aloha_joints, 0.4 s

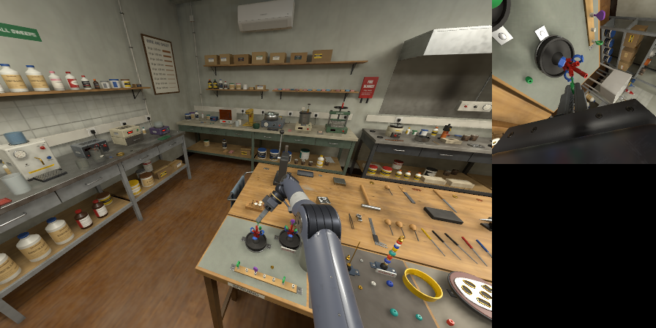R joints -11 69 32 39 102 -64, 604 243 120, -45 55 -71, -81 8 57, 5. Torso joints 514. Base. Camera 31 175 709, 87 20 -46, 23 -97 0
[-0.186, 1.199, 0.552, 0.684, 1.777, -1.109, 0.05, 0.514, 0.000, 0.000, 0.000]

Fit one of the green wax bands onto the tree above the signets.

[-0.184, 1.180, 0.603, 0.690, 1.743, -1.130, 0.00, 0.514, 0.000, 0.000, 0.000]
